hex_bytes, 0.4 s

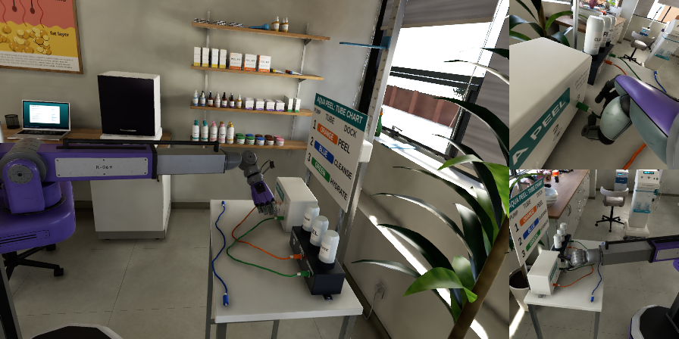R 131 586 1044, 42 90 9, 22 0 -98, 11, tips 17 27 104, 18 69 105, 7 36 86, -8 31 78, -18 32 71. Base. Camera 1523, 3 37 93, 100 -9 0

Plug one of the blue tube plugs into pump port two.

6526C972D9757F64D4E2C800800800800800800800800800800800800800800800800800800
